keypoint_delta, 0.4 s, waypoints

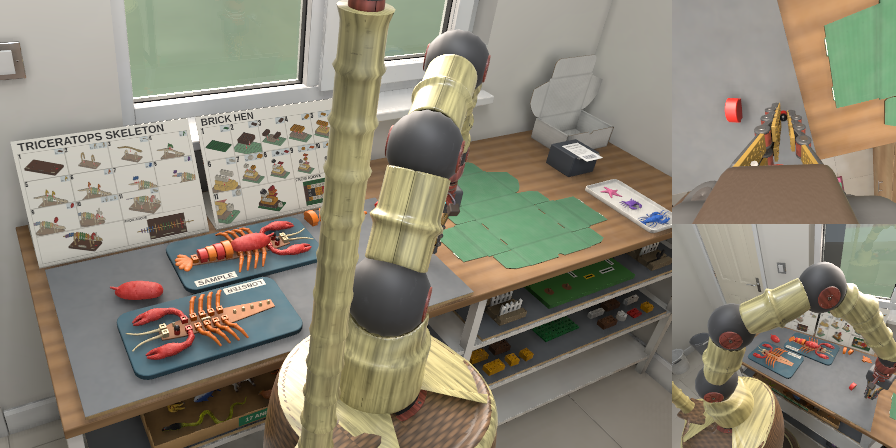R 328 941 1325, 0 100 1, 97 0 24, 10. Base. Camera 1000, 5 56 83, 100 -9 0

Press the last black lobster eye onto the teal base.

R450450470510500502490500498 B500500500
